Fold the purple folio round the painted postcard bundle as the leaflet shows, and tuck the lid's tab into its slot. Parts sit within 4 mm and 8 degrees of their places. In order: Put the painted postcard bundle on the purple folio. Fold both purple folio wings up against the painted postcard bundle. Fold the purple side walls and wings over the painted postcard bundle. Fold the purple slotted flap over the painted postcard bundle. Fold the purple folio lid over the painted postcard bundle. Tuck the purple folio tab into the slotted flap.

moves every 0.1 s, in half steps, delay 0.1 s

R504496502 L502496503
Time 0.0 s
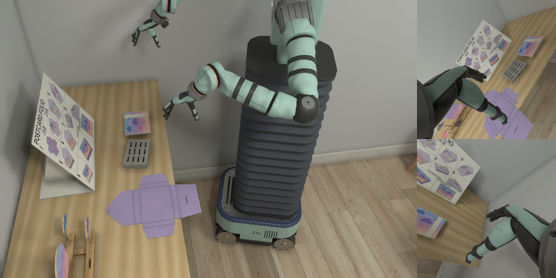C542 R448696618500600500401500513081t513490603i518589604m503590605e513629674 L489703509500600500599500487081t513510603i518411604m503411605e580672482

B500502503
L503496500 B499506511
B499512521
B498519531
B497524541
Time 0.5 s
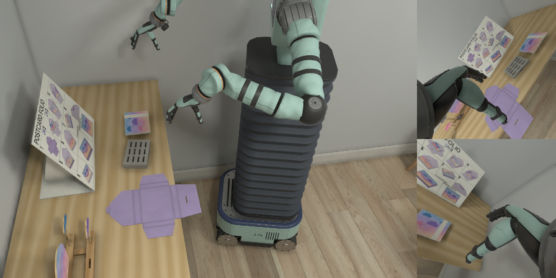C542 R448696609500600500400500508081t513490603i518589604m503590605e510629668 L493703502500600500600500492081t513510603i518411604m503411605e584672479

B496529550
B495534558
B495538565
B494540570
B493543575
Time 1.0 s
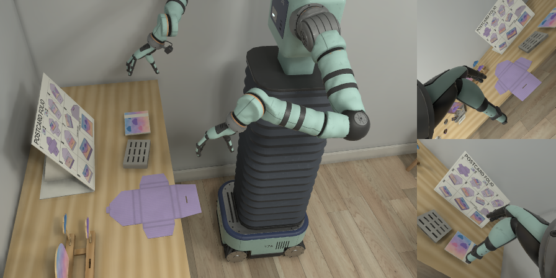C542 R453696553500600500401500484081t513490603i518589604m503590605e499629625 L523703460500600500599500516081t513510603i518411604m503411605e619672461

B493545577
R504496502 B493545578
B493545578
B493544576
B493542572
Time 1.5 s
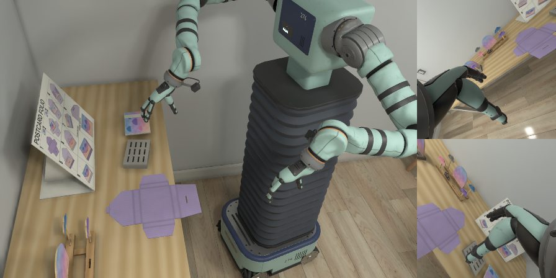C542 R475696496500600500409500458081t513490603i518589604m503590605e499629583 L567703425500600501591500542081t513510603i518411604m503411605e655672453

B494539567
B495535561
B496531553
B497526545
L496496505 B497521536
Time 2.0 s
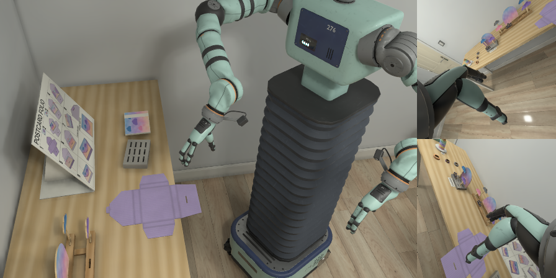C542 R506696453500600500422500438081t513490603i518589604m503590605e509629542 L612703406500600500579500562081t513510603i518411604m503411605e692672453

B498515526
B499509515
hold
hold
B500500500
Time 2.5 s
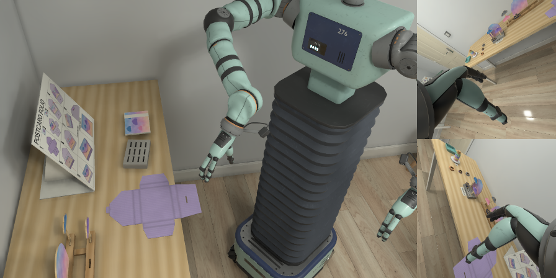C542 R517696442500600500426500433081t513490603i518589604m503590605e515629528 L626703403500600500574500567081t513510603i518411604m503411605e705672455

Rt500498499i500502499
Rt500493497i500509496m500505498
Rt500486492i500516491m500513493
Rt499484489i500518487m500517489
Rt500486488i500514489m500515488
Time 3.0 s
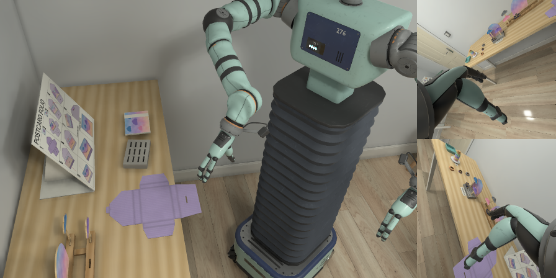C542 R517696442500600500426500433081t513480598i518599600m503598601e516629527 L626703402500600500574500567081t513510603i518411604m503411605e705672455

Ri500510491m500510492
Rt500496496i500504496
hold
Rt500499500
Lm500502500
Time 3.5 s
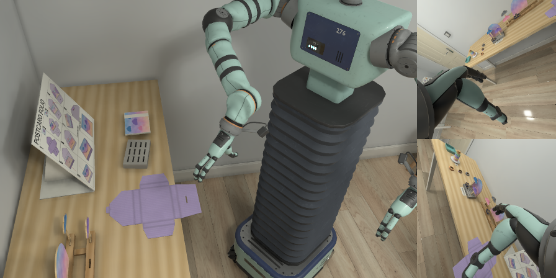C542 R517696442500600500426500433081t512469589i518610590m503611591e516629528 L626703403500600500574500567081t513510603i518411604m503411605e705672455

Li498500500m500517498
Li496500500m500540486
Li496500500m501547466
Li497500500m502533462
Lm501513472
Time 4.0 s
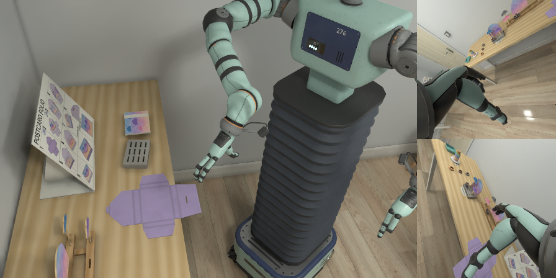C542 R517696442500600500426500433081t513469589i518610590m503611591e516629527 L626703403500600500574500567064t513510603i514411604m504457582e705672455

Lm501503488
Lm500501496
R501496504t500501500i500498501m500498501 Lt500499500i500501500
R485494531500504500500t500502501 L477490512500502500500t500494501i500506501m500500499
R464492566500508500500t500507505i500494504m500496502 L442482525502506499500t500491499i500509498
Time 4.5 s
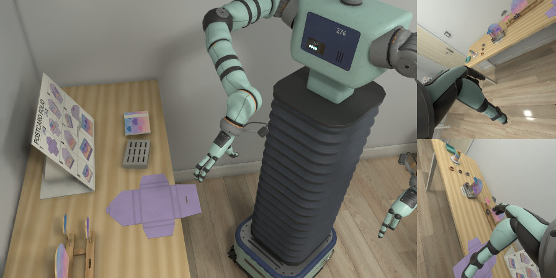C542 R517696443500600500426500433081t513469589i518609590m503610592e516629528 L625703403500600500574500567059t513510603i513412604m505464563e705672455

R451492585500508500500t500502503i500498502m500498502 L421478530500508497500t500492498i500508497
R447490590500510500500t500505504i500496502m500497501 L418478533500506497500t500493495i500506494e446502450
R448490592500510500500t500497498i500501500m500500501 L419478532502506499500t500495494i500504494e440506455
R453490591500510500500t500497498i500502499m500501500 L421476530502508499500t500496495i500503497e435504455
R453490589502510499500t500498498i500502499m500501500 L424476531502508499500t500491499i500509499m500500499e431502456
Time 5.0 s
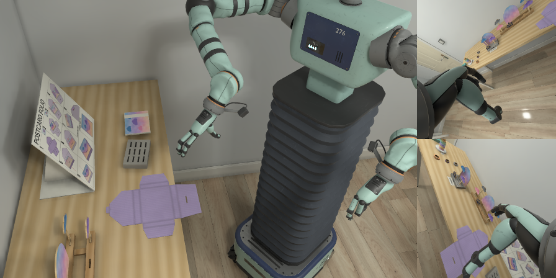C542 R503694465499600499420499440081t513473593i518606593m503607594e503624545 L604698410503600501578497562041t513497599i513425598m505463562e693672443

R453490589503510500500 L424478531502508499500t499499498i499500499m500501500e426504460
R452490590503510500500 L421478530502508499500t500501499m500500501e420506464
R450490591502510499500 L421478530502508499500m500500501
R448492592500510500500 L419478532500508500500
R450490591500510500500 L419476532500508500500
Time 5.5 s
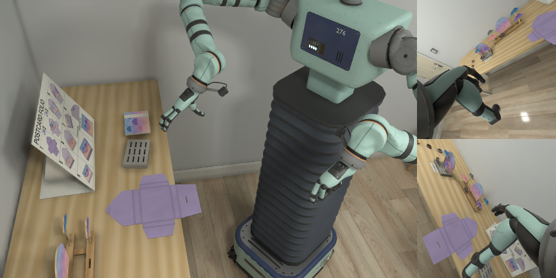C542 R488692491499600499415498448081t513471591i518607592m503608594e495619572 L580693419505600502583495555038t513496597i512425597m505464563e667672431

R452490590500510500500e499484577 L421476530502506499500
R452490587501510502500 L424478531502506499500
R453490589503510500500 L424478531503508500500
R455492587502510499500 L424480528503508500500e412498502
R454490586500510500500 L424478528500508500500
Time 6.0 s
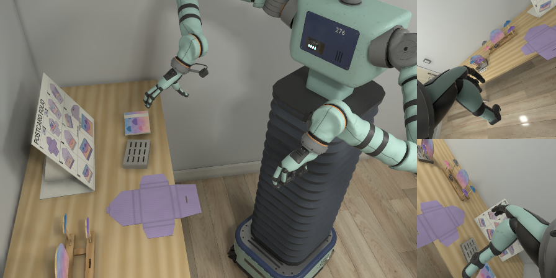C542 R476690513499600499411498455081t513471591i518607592m503608594e496616591 L560688426507600504586492550039t513496597i512425597m505464563e648670428

R452490587500510500500 L422478529500508500500
R452490587500510500500 L422478529500506500500
R454490586501510502500 L422478529500506500500
R454490586501510502500 L424478528502508499500
R454488586500510500500 L424478528502508499500
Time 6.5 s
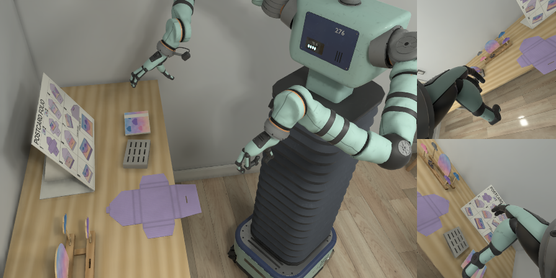C542 R462689537498600499407498464081t513471591i518607592m503608594e502615611 L537683434510599504589490544039t513496597i512425597m505464563e624666431

R454488586500510500500 L424480528500508500500
R455490585501510502500 L424478528501506502500
R455490585501510502500 L424478528501506502500
R454488586501510502500 L426480527500508500500
R455488585498512501500 L426480527500508500500
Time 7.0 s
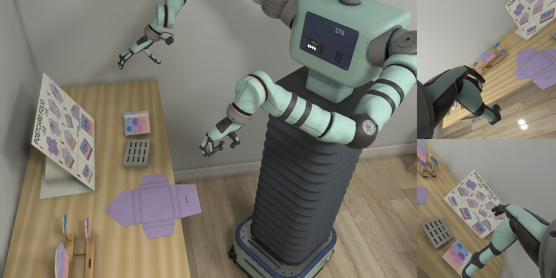C542 R447686564498600500404498474081t513471591i518607592m503608594e511613625 L513677443513599504592487536039t513496597i512425597m505464563e599654442

R455488585498512501500 L426478527501506502500
R457488581501510502500 L429480525501506502500
R463490571501508502500 L438482520501506502500
R477492546 L462488513
L491494504500502503500
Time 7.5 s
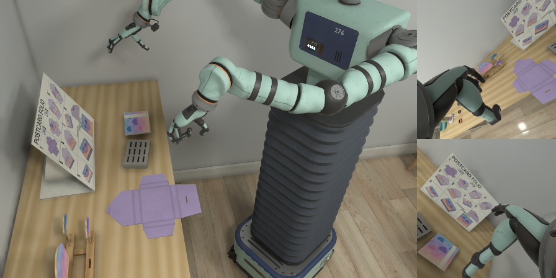C542 R436685583498600499402497482081t513471591i518607592m503608594e515613629 L496673449514599505594485531039t513496597i512425597m505464563e585642455

R504494499 L503496498
hold
hold
hold
hold
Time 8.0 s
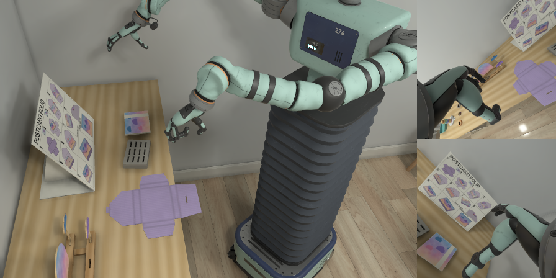C542 R436684583497600499402497482081t513471591i518607592m503608594e515612629 L495673449513599505594486531039t513496597i512425597m505464563e584641456

R504496502 L507494502
hold
hold
hold
R504498499 L506500498
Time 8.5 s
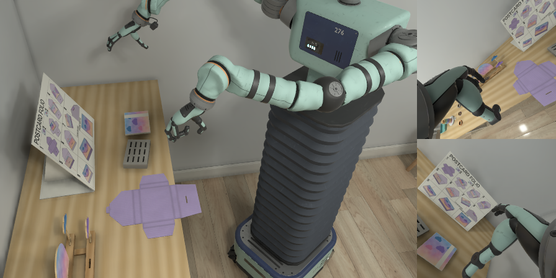C542 R436684583497600499402497482081t513471591i518607592m503608594e515612629 L495672449513599504594486531039t513496597i512425597m505464563e584641456

R504504499e496504495 L506504501e496508508
R503512500e498514497 L504512502e494518509
R503520500e499528498 L504522502e495526506
R504526499e499538498 L503528500e495534504
R504532499e499542498 L504532499e495540504
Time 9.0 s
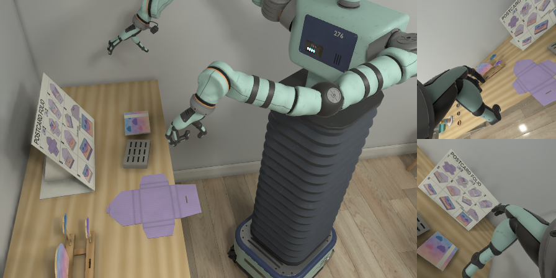C542 R436690583497600499402497482081t513471591i518607592m503608594e515617629 L495678449513599504594486531039t513496597i512425597m505464563e584648456

R504538499e496544498 L504540499e495546504
R504542499e495542496 L503542500500500500500e495546504
R504542499e495546496 L506544501e496548501
R503538500e496544498 L506540501e496546498
R503534500e496540498 L504534499e496542498
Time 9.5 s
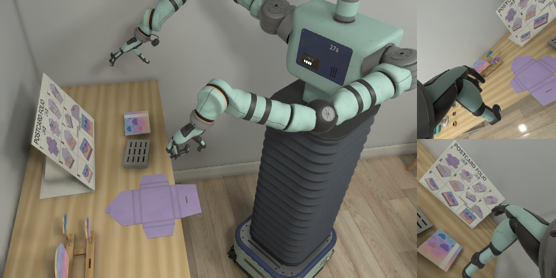C542 R436702583497600499402497482081t513471591i518607592m503608594e514627629 L495690449514599504594486531039t513496597i512425597m505464563e584659456

R504530499500500500500e498540497 L504532499e494542499
R503532500e498540497 L504534499e494542499
R503534500e495538496 L503534500e494542499
R503534500e496538495 L503532500e495542496
R503536498e496540495 L503536500e494546495
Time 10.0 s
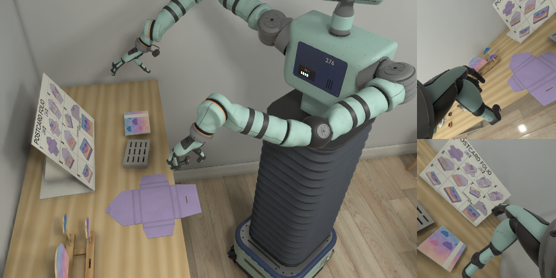C542 R435712583498600499402497482081t513471591i518607592m503608594e514637629 L495700449513599504594486531039t513496597i512425597m505464563e583672455

R504536499e496542495 L504538499e494548495
R503534500e498540497 L504536499e494548495
R503536500e496540495 L506538501502500499500e494548495
R504538499e495540494 L506538501e494550495
R503538500502500499500e495540494 L503540500e494552495
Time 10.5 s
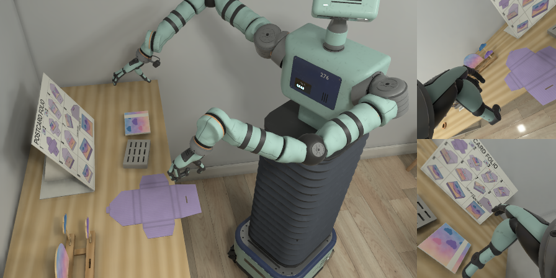C542 R435723583498600499402498482081t513471591i518607592m503608594e514648629 L495712449514599505594485531039t513496597i512425597m505464563e582686453

R503538500e495538494 L503538500e492552493
R504540499e495538494 L503538500e492552493
R504536499e495536494 L504538499e492552493
R503536500e495536494 L504540499e494552492
R503536500e494536492 L503538500e491550491
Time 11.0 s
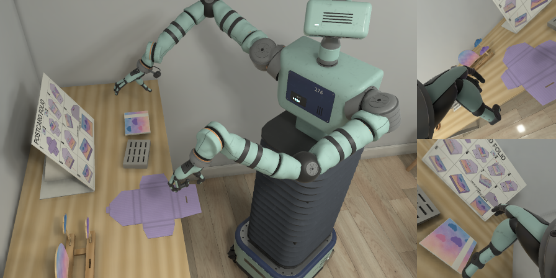C542 R435735583498600500402498482081t513471591i518607592m503608594e514658627 L495724449514599505594485531039t513496597i512425597m505464563e581701450

R502536499e496536491 L503538500e491552491
R503538500e496536491 L503538500e491554491
R504538499e496536491 L504536499e491554491
R504538499e495534489 L504538499e491554491
R503536500e495532489 L503536500e490552490
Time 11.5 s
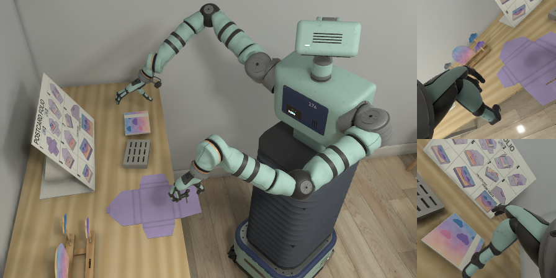C542 R436747583498600500402498482081t513471591i518607592m503608594e513667626 L495735449514599505594485531039t513496597i512425597m505464563e579717447

R503536500e496532488 L504536502e489552491
R503534500e495530486 L504536502e489552491
R503532500e497528485 L503534500e489552491
R503536500e495530484 L504536499e487554489
R504534499e496528481 L504534499e486554488
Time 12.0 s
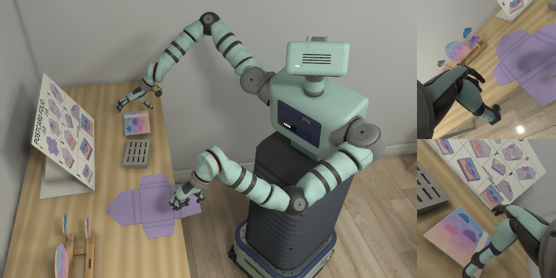C542 R435757583498600500402498482081t513471591i518607592m503608594e513674622 L495746449514599505594485531039t513496597i512425597m505464563e576732444

R504526499e500524480 L503526500e485550486
R503520500498500501500e500520480 L504518502498500501500e486540488
R503512500e498512484 L506510501e491526491
R504502502e496504491 Le496508495
Re494502495 L505498504
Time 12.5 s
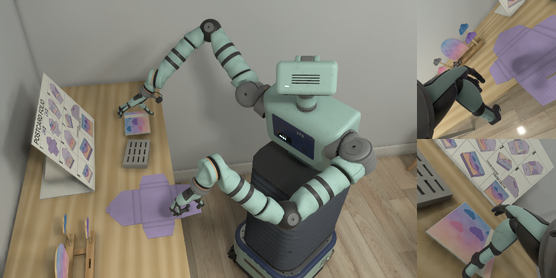C542 R436764583498600499402498482081t513471591i518607592m503608594e515678617 L495752449513599504594486531039t513496597i512425597m505464563e573744440

L504498502
R503500500
hold
hold
R504522499
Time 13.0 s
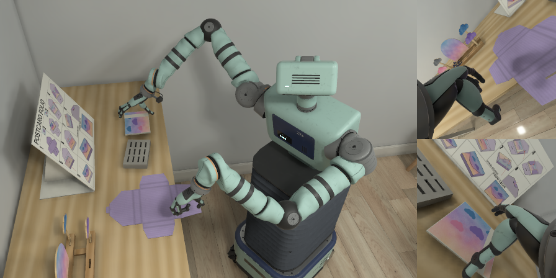C542 R436764583498600499402498482081t513471591i518607592m503608594e514678616 L495752449513599504594486531039t513496597i512425597m505464563e573744440

R504542499501502502500
R503540500
R503528500
R504514499
hold
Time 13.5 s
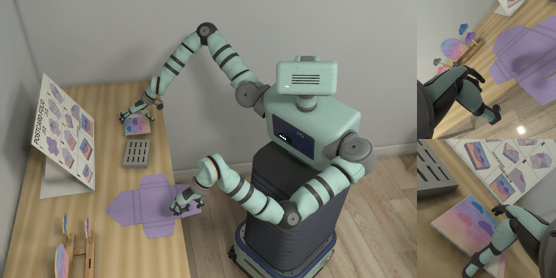C542 R436772583497600500402497483081t513471591i518607592m503608594e511682617 L495752449513599504594486531039t513496597i512425597m505464563e573744440

hold
hold
Rt500502502i500498502m500497502
Rt500507506i500492506m500491506
Rt500511508i500488508m500488508
Rt500510506i500487508m500488508
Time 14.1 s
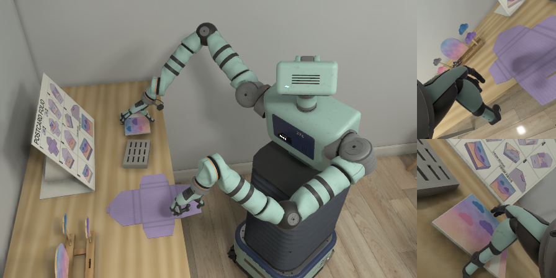C542 R436773583497600500402497482081t512477596i518600597m503600599e511683617 L495752449513599504594486531039t513496597i512425597m505464563e573744441

Rt500507504i500490506m500488506
Rt500499500i500499500m500501499
Rt500499499i500499500m500501498
Rt500504501i500497500m500501498
Ri500496501m500498500
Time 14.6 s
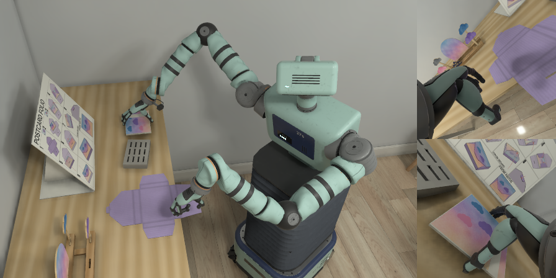C542 R436773583497600500402497482081t513478597i518597599m503597601e511683617 L495752449513599504594486531039t513496597i512425597m505464563e573744441

Rt500507503i500493503m500494502
Rt500506503i500493504
Rt500506503i500492504
Rt500507503m500496502
R503496500
R503480500
R505460496
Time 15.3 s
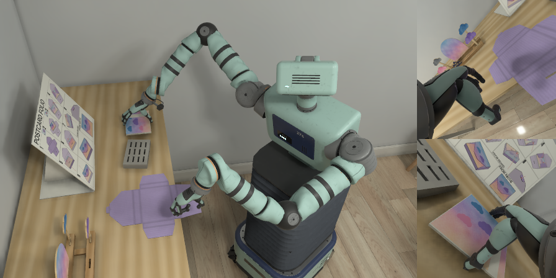C542 R436772583497600500402497482081t513481599i518596601m503595602e511683617 L495752449513599504594486531039t513496597i512425597m505464563e573744441

R513450471
R519452441
R524468421
R528488410
R528498406
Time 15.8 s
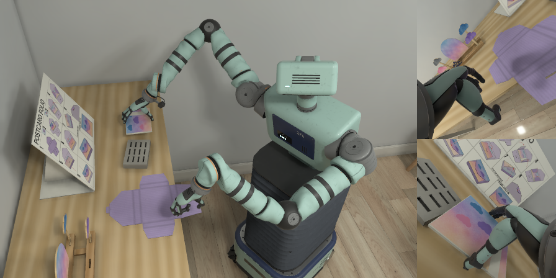C542 R440762570497600500402497483081t513481599i518596601m503595602e511680616 L495752449513599504594486531039t513496597i512425597m505464563e573744441

R528498406t498506502i499494502
R529498404
R529498404
R531496406
R529496407
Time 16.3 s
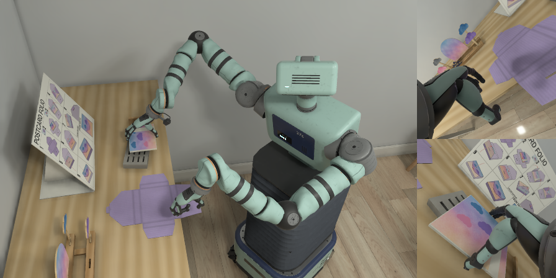C542 R447763543497600500402497483081t512481599i518596600m503596602e498697613 L495752449513599504594486531039t513496597i512425597m505464563e573744441

R528498406e437592447
R529498404e442582434
R529498404
R531498406
R529498407
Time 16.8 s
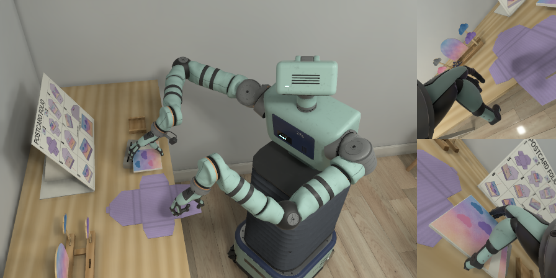C542 R454763519497600500402497483081t512481599i518596600m503596602e485715599 L495752449513599504594486531039t513496597i512425597m505464563e573744441

R529498407
R531498406t500506502m501495501
R531496406
R531498406
R528502410
